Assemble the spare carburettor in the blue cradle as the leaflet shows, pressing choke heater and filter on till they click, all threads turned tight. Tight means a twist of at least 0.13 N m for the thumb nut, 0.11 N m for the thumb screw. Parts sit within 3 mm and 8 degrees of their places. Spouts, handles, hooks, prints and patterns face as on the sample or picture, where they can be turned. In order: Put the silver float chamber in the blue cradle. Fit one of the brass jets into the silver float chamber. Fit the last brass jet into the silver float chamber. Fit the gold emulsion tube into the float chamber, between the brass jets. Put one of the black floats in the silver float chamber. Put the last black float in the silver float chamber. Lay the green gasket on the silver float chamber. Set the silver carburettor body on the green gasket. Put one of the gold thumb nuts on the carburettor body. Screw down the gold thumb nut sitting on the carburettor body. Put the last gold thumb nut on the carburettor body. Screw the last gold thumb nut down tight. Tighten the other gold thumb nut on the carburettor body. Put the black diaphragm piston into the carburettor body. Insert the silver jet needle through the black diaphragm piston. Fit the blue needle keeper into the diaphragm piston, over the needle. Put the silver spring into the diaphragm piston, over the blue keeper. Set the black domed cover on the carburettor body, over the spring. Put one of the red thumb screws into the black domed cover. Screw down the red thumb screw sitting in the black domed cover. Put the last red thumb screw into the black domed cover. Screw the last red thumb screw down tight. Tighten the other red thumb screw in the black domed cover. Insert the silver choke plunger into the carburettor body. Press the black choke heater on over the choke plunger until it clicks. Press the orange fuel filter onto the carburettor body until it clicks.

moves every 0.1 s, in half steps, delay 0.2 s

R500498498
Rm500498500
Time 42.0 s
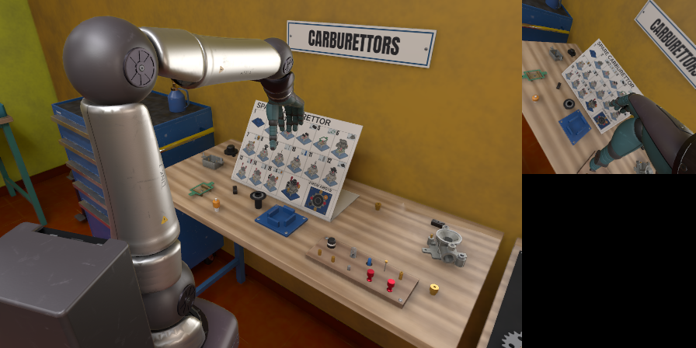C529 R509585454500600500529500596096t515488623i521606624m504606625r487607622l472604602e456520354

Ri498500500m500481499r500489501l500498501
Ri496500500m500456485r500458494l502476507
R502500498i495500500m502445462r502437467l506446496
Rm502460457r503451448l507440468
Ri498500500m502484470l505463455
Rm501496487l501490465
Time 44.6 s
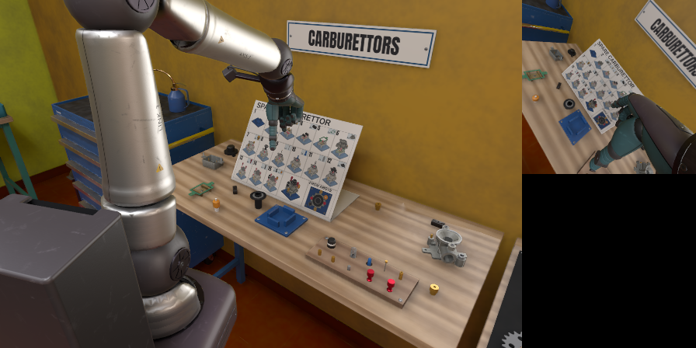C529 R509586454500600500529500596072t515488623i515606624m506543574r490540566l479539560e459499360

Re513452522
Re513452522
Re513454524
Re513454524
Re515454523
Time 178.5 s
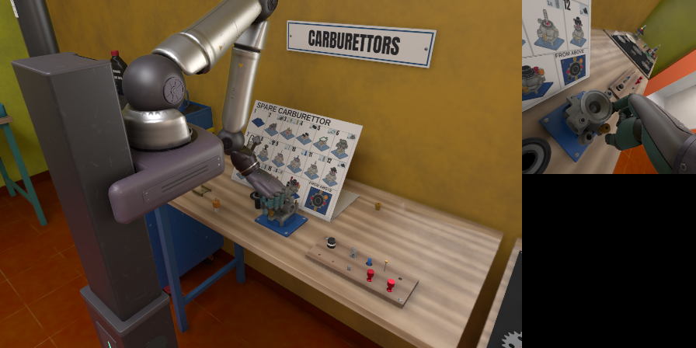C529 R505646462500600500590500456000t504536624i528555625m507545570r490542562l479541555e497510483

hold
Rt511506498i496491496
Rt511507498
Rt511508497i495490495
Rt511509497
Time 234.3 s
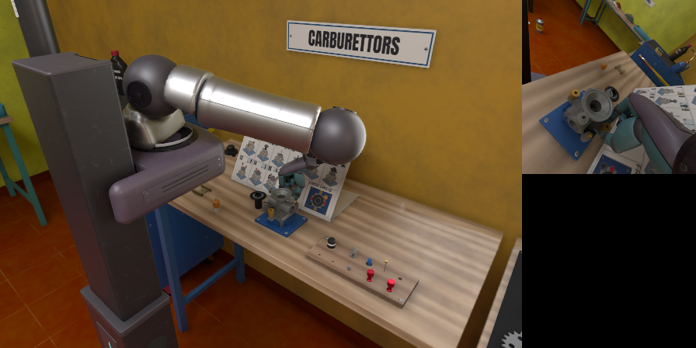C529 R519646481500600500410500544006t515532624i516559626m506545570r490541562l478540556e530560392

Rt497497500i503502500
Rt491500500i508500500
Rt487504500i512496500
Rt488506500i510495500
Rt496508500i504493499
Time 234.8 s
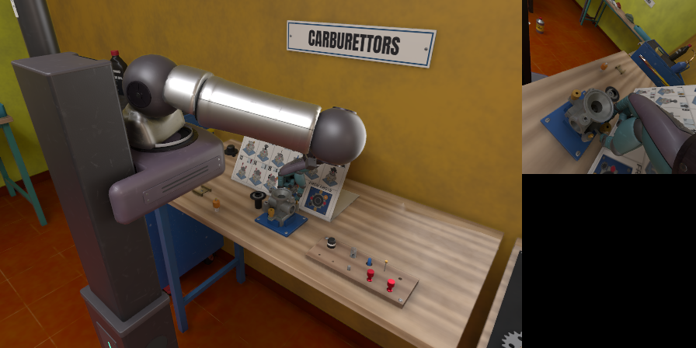C529 R519646480500600500410500544010t508528624i524561626m506545570r490541563l478540556e530560392

Rt504510499i497490498
Rt509512498i493487496
Rt511508499
Ri496491497
hold
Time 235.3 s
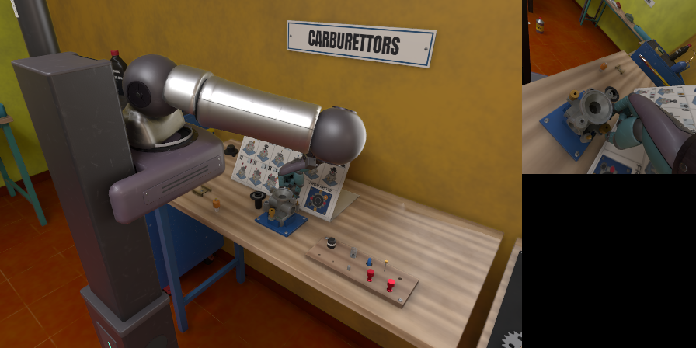C529 R519646481500600500410500544000t505537624i525555626m506545570r490541563l478540556e530560392

Rt511507498i496491496
Rt511508497i495490495
Ri495490495
Rt512510496i496489495
Ri497488495
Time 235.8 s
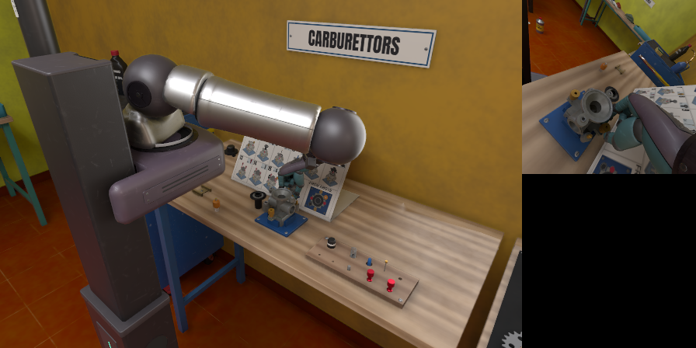C529 R519646481500600500410500544002t508534624i521557626m506545570r490541563l478540556e530560392

Ri498487496
Rt506499500i498500500
Rt504496500i499503500
Rt504495500i500504500
Rt499496500i501503499
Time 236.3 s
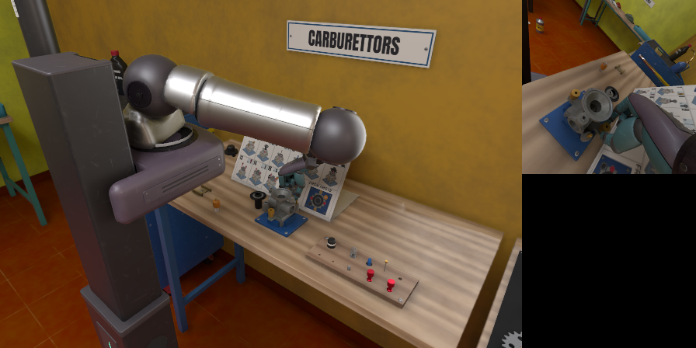C529 R519646480500600500410500544008t515530624i515560626m506545570r490541563l478540556e530560392

Rt493499500i506501500
Rt488503500i511498500
Rt488506500i512495500
Rt493507500i507493500
Rt501509499i500491498
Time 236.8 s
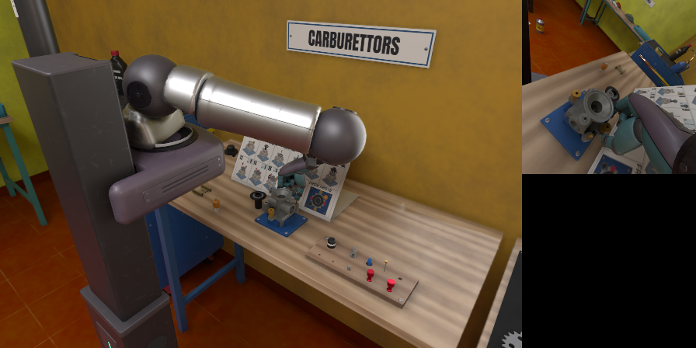C529 R519646480500600500410500544008t505530624i526561626m506545570r490541563l478540556e530560392

Rt507511499i494488497
Rt509512498i493487496
Rt510507499i495491497
Rt511506499
Rt511506498i496491496
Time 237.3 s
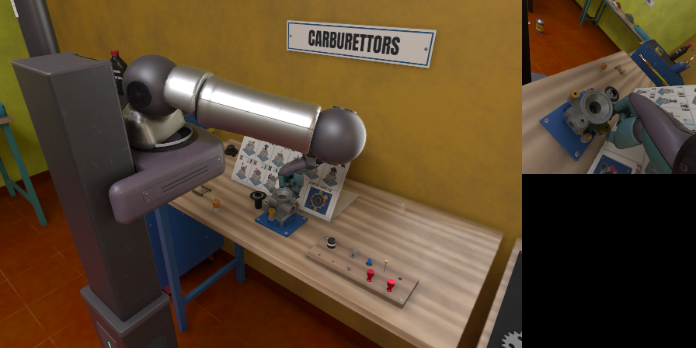C529 R519646481500600500410500544000t505537624i525555626m506545570r490541563l478540556e530560392

Rt511508498i495491496
Rt511508497i495490495
Rt512509497i496489495
Rt511511496i497488495
Rt510512496
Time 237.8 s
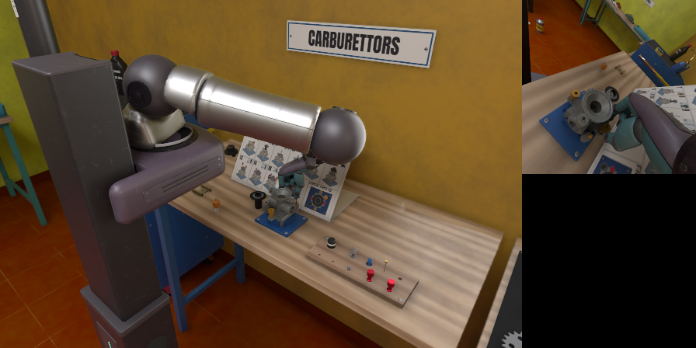C529 R519646481500600500410500544003t509534624i519558626m506545570r490541563l478540556e530560392

Rt509512496
Rt505498500i500502500
Rt504495500i500504500
Rt503495500i500504500
Rt496497500i504502500
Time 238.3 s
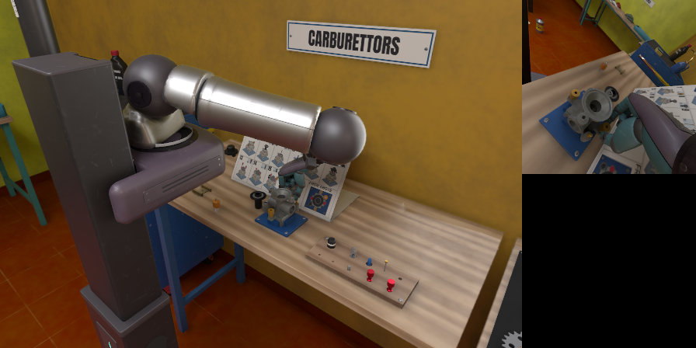C529 R519646481500600500410500544007t515531624i516560626m506545570r490541563l478540556e530560392

Rt490501500i509499500
Rt487505500i512496500
Rt490507500i509494500
Rt497508500i502492499
Rt505510499i496489497
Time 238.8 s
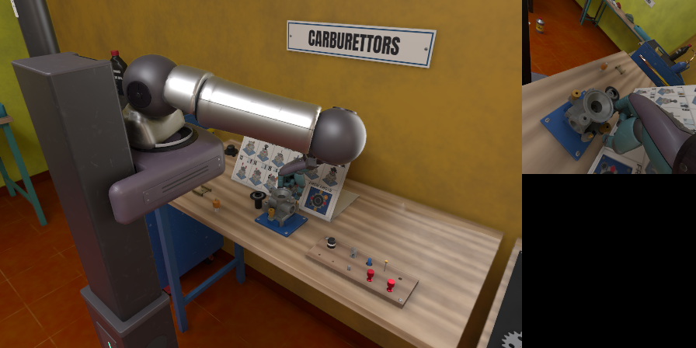C529 R519646480500600500410500544006t504531624i528559626m506545570r490541563l478540556e530560392

Rt509512498i493487496
Rt511507499i495491497
hold
Rt511506498i496491496
Rt511508498
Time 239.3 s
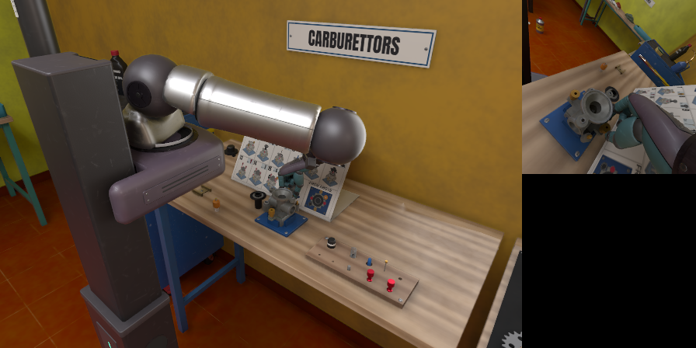C529 R519646481500600500410500544000t506536624i525555626m506545570r490541563l478540556e530560392

Rt511508497i495490495
Rt512509497
Rt511510496i496489495
Rt511511496i498488496
Rt509512496
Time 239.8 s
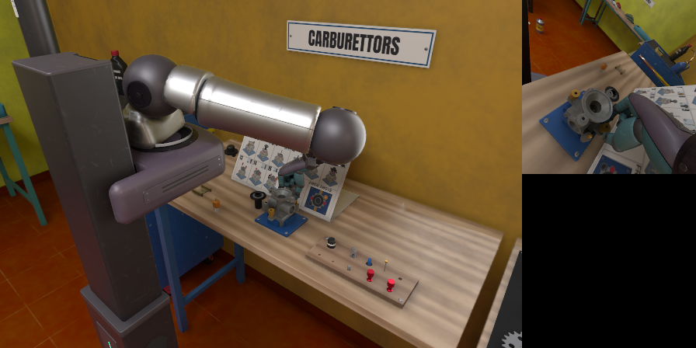C529 R519646481500600500410500544004t511533624i519558626m506545570r490541563l478540556e530560392

Rt505499500i499500500
Rt504496500i499503500
Rt503495500i499504499
Rt499497500i502503499
Rt492499500i507501500
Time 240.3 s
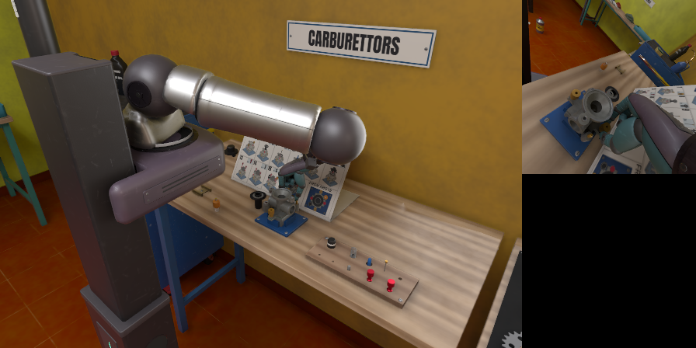C529 R519646480500600500410500544010t517529624i516561626m506545570r490541563l478540556e530560392

Rt487503500i511497500
Rt488506500i511494500
Rt494507500i505493500
Rt503509499i499490498
Rt508512498i494487496
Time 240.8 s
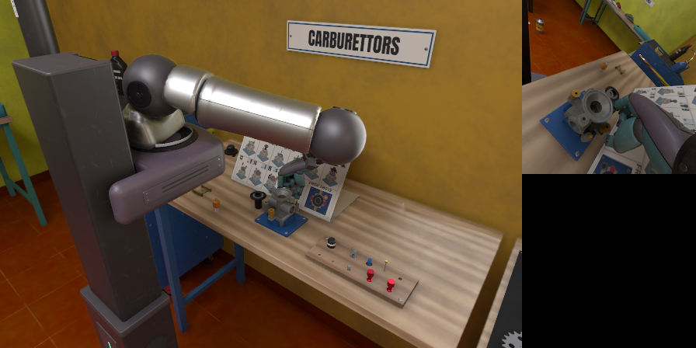C529 R519646481500600500410500544004t503532624i529558626m506545570r490541563l478540556e530560392

Rt509511498i494487496
Rt510507499i495492497
Rt510507499
Rt510508498i495491496
Rt511508498
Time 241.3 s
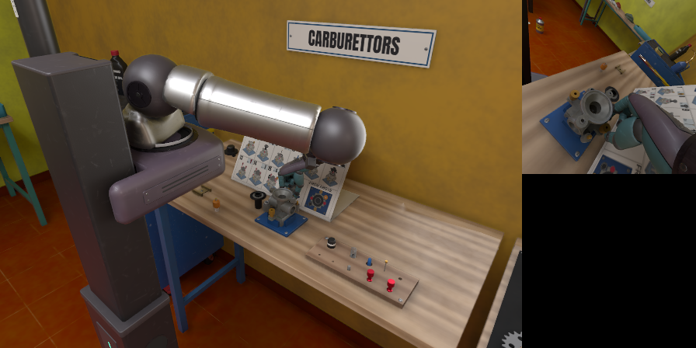C529 R519646480500600500410500544000t506536624i525555626m506545570r490541563l478540556e530560392

Rt511509497i495490496
Rt512510496i496489495
Ri496488495
Rt510512496
hold
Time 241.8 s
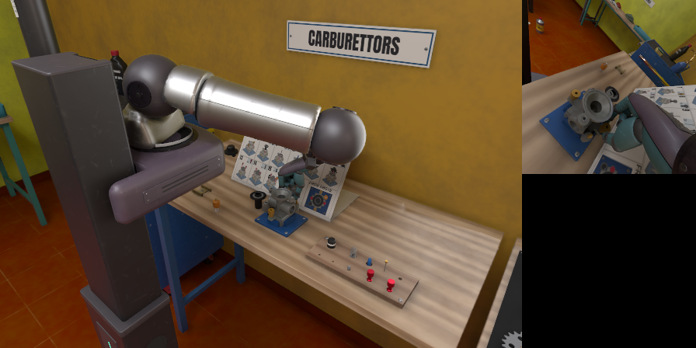C529 R519646481500600500410500544004t512533624i518558626m506545570r490541563l478540556e530560392

Rt504508497i501492497
Rt503500499i500500499
Rt503495500i500505500
hold
Rt501497500
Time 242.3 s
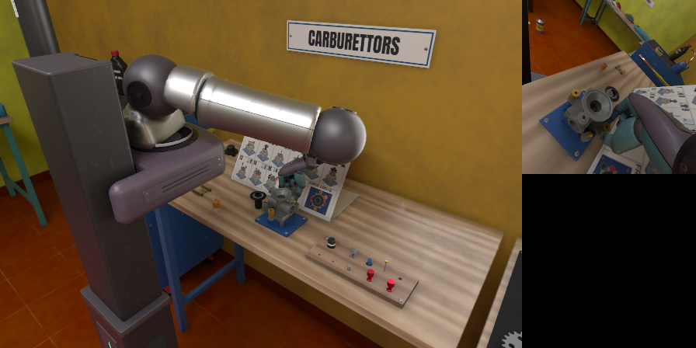C529 R519646480500600500410500544008t516530624i516561626m506545570r490541563l478540556e530560392

hold
Rt499499500
Rt500501500
Rt499501501i500501500m500500502r500500501l500500501
Rt498501501i499502500r500499503l501499503
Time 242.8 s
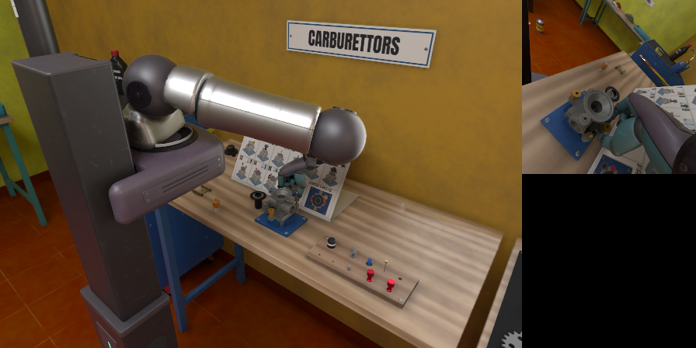C529 R519646480500600500410500544012t517527624i516563626m506545570r490541563l478540556e530560392

Rm500500502r500499503
Rr500500502
Rm500499501r500500501l500500501
Rt500507500i501493500m500498502
hold
Rt500506500i501493500
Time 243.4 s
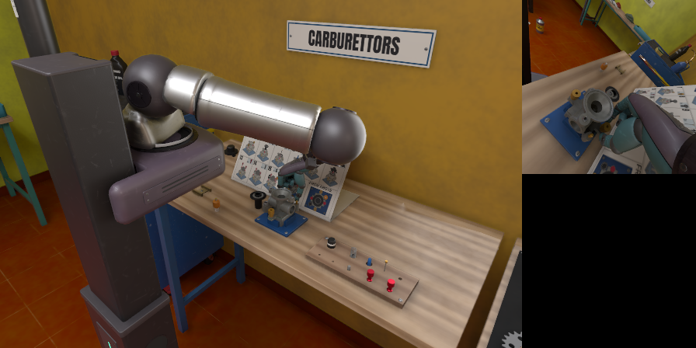C529 R519646480500600500410500544012t515528625i515565626m506545573r490541566l479539559e530560392

Rt500503499i500495499
Rt501508497i501491497m500500498r500500498l500500499
Rt501512496i502487495m500500497r500500497l501500497
Rt501513496m500500497
Rm500500497r500500497l501501497
Rt502511497i502490497m500500497r500500497
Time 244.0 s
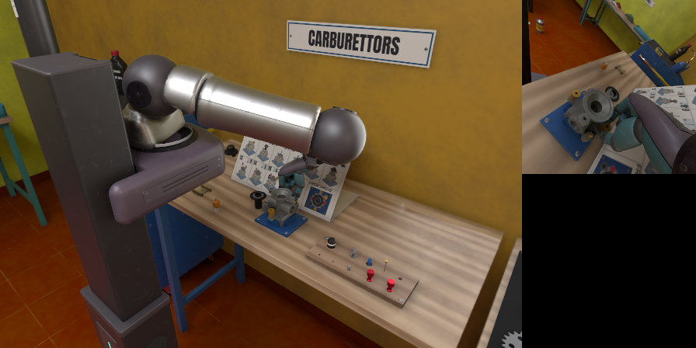C529 R519646480500600500410500544004t515532625i516560626m506543572r490540564l479539557e530560392

Rt501507498i501494498m500500497l500500498
Rt501506498i501495498m500500497r500500497l500500498
Rm500500497r500501498
Rl500501499
hold
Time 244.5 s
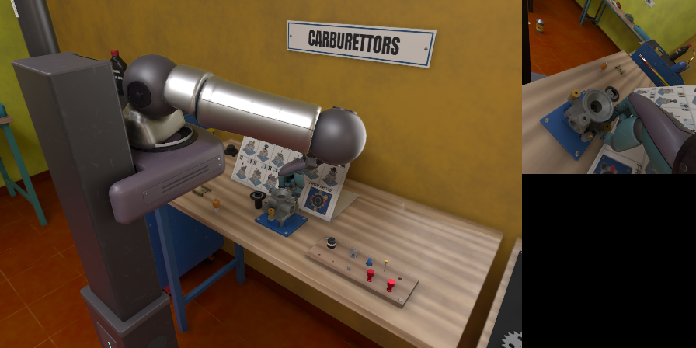C529 R519646480500600500410500544005t515532624i516560626m507544568r490540560l479540554e530560392

hold
hold
hold
hold
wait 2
Rt501510497i501490497m500500501r500500501l500500501
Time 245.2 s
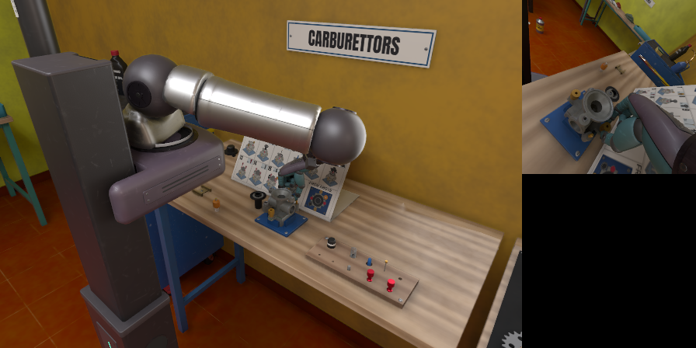C529 R519646480500600500410500544005t515532624i516561626m507544566r490541559l479541553e530560392

Rt500499500i500501500m500500502r500500502
Rt500495500i501505500m500500503r500500502l500500502
Rt496496500i504504500m500500503r500500502l500499502
Rt491499500i509500500r500499502
Rt488504500i511496500m500500502r500499502l501500502
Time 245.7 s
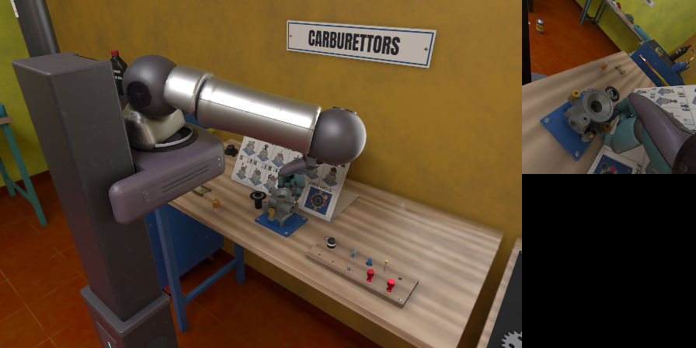C529 R519646480500600500410500544010t514529624i517564625m507544569r490541561l478541555e530560392

Rt489507500i509494500m500500502r500500502
Rt496508500i503493500
Rt505510499i498490498m500500501r500500501l500500501
Rt510512498i494487496m500500501r500500501
Rt511507499i495491497
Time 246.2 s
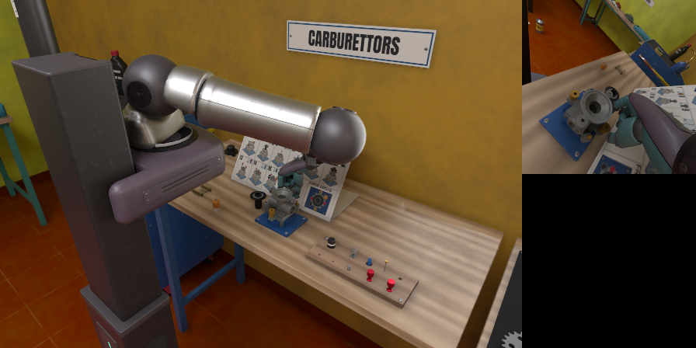C529 R519646481500600500410500544000t503537624i528556626m507543572r490541564l479540557e530560392

Rr500500501l500500501
Rt510505499i496493497m500500501
Rt510505499i496492497
Rt511506498i495492496
Rt511507497i495491496
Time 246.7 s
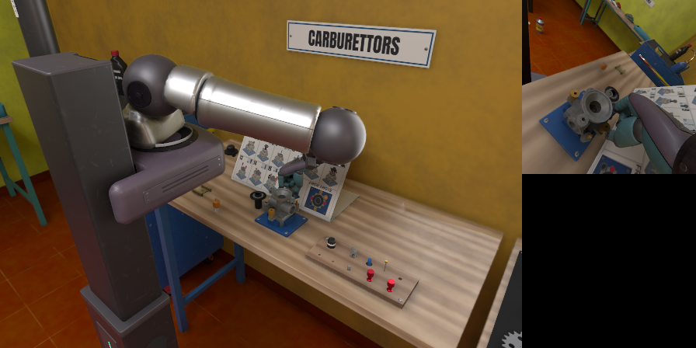C529 R519646481500600500410500544000t506538624i524557626m507543573r490540565l479540559e530560392

Rt511509497
Rt511510497i497490496
hold
Rt506498500i497502500r500500501
Rt505495500i499504500
